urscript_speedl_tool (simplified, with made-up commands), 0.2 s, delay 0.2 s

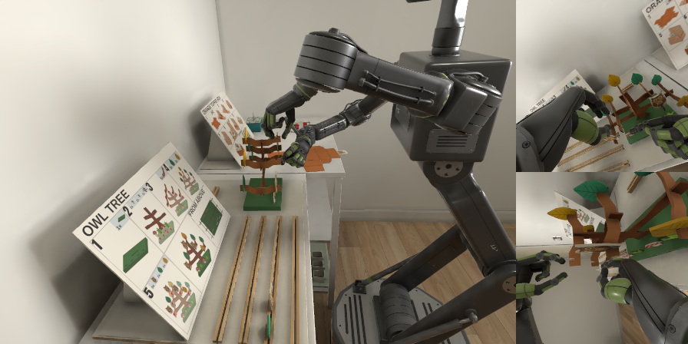R 108 377 887, 16 -36 -92, -76 55 -35, 0, tips 33 78 95, 29 110 121, 5 40 64, -10 37 59, -22 37 55. L 41 296 847, -11 99 1, 99 11 -8, 20, tips 15 -29 124, 24 -64 125, 7 -64 126, -10 -41 65, -22 -39 59. Base. Camera 554, -3 44 90, 100 7 0

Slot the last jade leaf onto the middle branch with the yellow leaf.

right: speedl(in_tool([0.000, 0.001, 0.002, 0.00, 0.00, 0.00]), a=5)
right: rq_move(255)
right: set_thumb([0.000, 0.000, 0.000])
right: set_index([0.000, 0.000, 0.000])
right: set_middle([0.000, 0.000, 0.000])
right: set_ring([0.000, 0.000, 0.000])
right: set_little([0.000, 0.000, 0.000])
left: speedl(in_tool([-0.226, 0.002, 0.049, 0.00, 0.00, 0.00]), a=5)
left: rq_move(201)
left: set_thumb([0.000, 0.000, 0.000])
left: set_index([0.000, 0.000, 0.000])
left: set_middle([0.000, 0.000, 0.000])
left: set_ring([0.000, 0.000, 0.000])
left: set_little([0.000, 0.000, 0.000])
set_base([0.000, 0.000, 0.00])
